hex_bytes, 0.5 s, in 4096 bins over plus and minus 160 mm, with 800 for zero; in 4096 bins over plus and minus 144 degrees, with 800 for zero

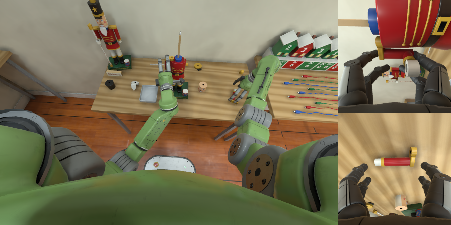R 428 688 472, -16 98 8, -40 1 -92, 118, tips 18 -67 147, 18 66 146, -18 67 146, -18 -67 146. L -31 486 510, -11 0 99, -1 100 0, 69, tips 18 44 147, 18 -41 147, -18 -19 143, -18 18 143. Base. Camera 739, 0 90 43, 100 0 0

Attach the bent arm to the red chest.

7F180F9727FE7FF8004848008A280A80073D8028007408018008BF80180080080080080080050080088C8018007718038006FA81B80090581A800800800
